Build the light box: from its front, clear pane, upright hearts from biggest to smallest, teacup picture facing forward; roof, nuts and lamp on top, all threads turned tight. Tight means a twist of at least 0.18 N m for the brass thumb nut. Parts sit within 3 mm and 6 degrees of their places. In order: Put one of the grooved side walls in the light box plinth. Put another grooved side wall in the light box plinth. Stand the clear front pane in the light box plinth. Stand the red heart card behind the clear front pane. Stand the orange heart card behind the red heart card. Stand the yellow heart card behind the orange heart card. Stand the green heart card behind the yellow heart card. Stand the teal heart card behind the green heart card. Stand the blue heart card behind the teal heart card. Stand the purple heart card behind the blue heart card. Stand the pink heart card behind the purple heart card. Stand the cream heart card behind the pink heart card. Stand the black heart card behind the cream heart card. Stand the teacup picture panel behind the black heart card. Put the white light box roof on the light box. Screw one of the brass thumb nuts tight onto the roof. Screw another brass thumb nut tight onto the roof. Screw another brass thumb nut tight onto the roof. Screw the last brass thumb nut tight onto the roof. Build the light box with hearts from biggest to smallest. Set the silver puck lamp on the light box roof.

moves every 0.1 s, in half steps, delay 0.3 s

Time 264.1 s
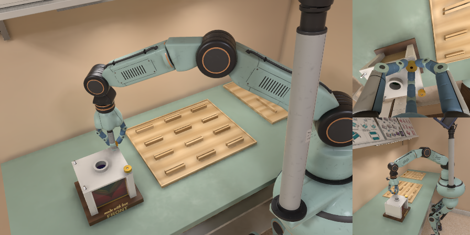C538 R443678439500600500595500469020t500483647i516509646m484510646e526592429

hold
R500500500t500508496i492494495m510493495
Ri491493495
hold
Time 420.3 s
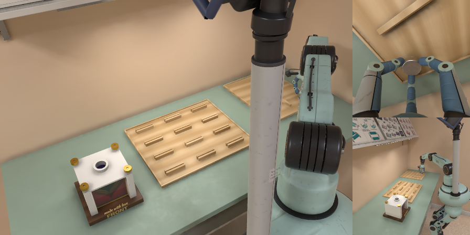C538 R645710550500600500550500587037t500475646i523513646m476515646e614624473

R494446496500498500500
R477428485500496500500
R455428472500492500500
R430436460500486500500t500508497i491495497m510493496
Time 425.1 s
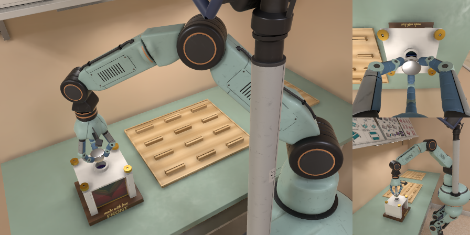C538 R436668418500600500400500503037t500474647i523513646m475514646e515572405

R502512499
R503524497
R501526497
R500522500500498500500
R500514500
R500506500500500500500
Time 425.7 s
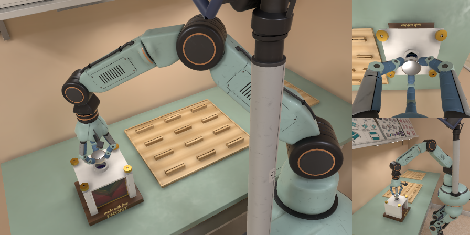C538 R436671418500600499400500503037t500474647i523513646m475514646e514573406

hold
hold
hold
R500504500
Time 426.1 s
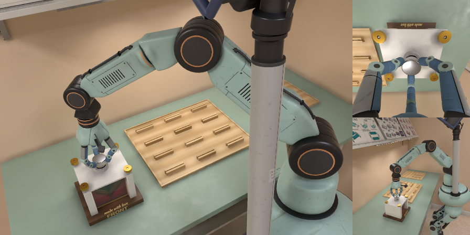C538 R436674418500600499400500503037t500474647i523513646m475514646e513574406

R500508500
R500512500i493496497
R500512500
R500512500
R500512500
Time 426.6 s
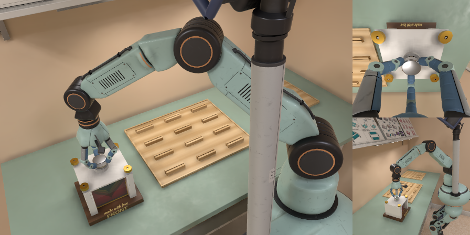C538 R436675418500600499400500503037t500474647i523513646m475514646e513574406

R500510500
R500510500
hold
R500500500t499509497i491494497m511494496
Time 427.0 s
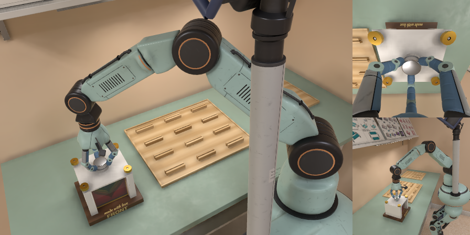C538 R436678418500600499400500503037t500475647i523513646m476514646e512575406

Rm511493496
R500500500
Rt499509496
hold
hold
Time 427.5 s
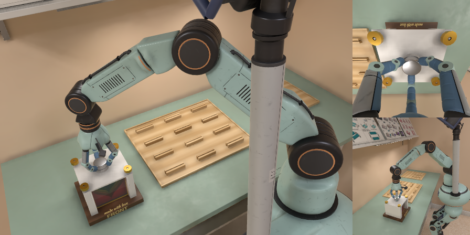C538 R436678418500600500400500503037t500475647i523513646m476515646e512575406

Rt500506498i494496498m507495498
R500498500t500501500i498499500m502499500
Rt500498500i501501500m499501500
R500492500t500496500i503502500m497502500
R500468500t500492500i506503500m494503500
R508442497t500483500i515509500m485508500
R537432491i512507500m489506500
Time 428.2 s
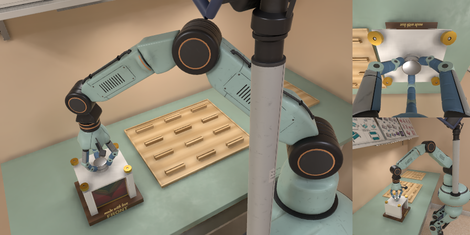C538 R436678418500600499400500503040t500473647i524513647m475515646e512575406

R567432486t500490500m493504500
R591448481t500497500i503502500m498501500
R602466477
R606478476
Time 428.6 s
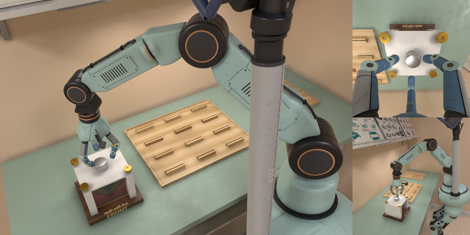C538 R441666416500600500400500503069t500458647i536520647m463522646e522565404

R604484476
R589488480
R567490484
R537496491
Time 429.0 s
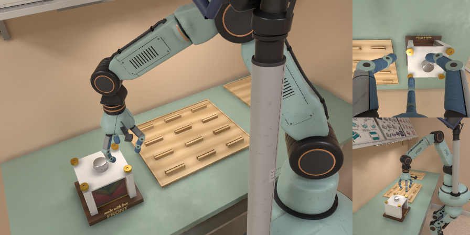C538 R463658412499600500400499503071t500456647i538521647m463522646e541552402

hold
hold
R498500501
hold
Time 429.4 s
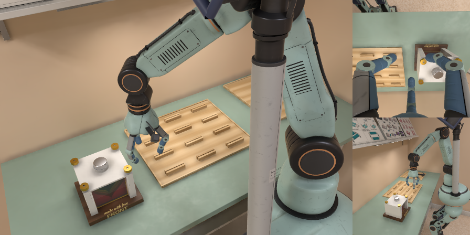C538 R475657409499600500400499503071t500456647i538521647m463522646e548548401

hold
hold
hold
hold
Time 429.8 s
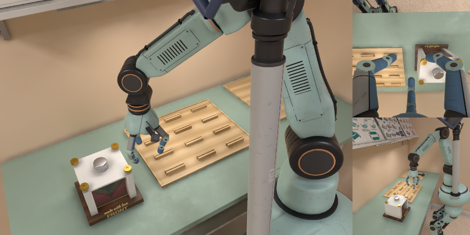C538 R475657409500600500400500503071t500456647i538521647m463522646e548548401

hold
hold
hold
hold
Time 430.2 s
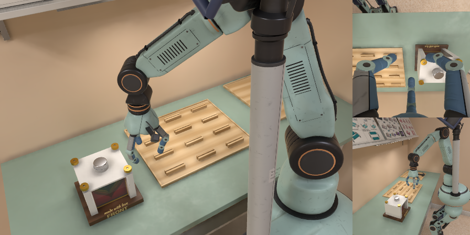C538 R475657409500600500400500503071t500456647i538521647m463522646e548548401

hold
hold
hold
hold
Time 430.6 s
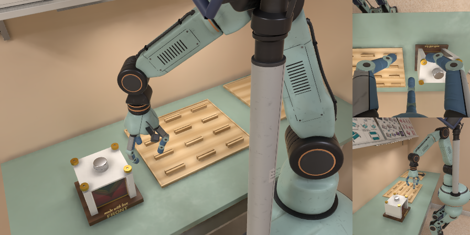C538 R475657409500600500400500503071t500456647i538521647m463522646e548548401

done
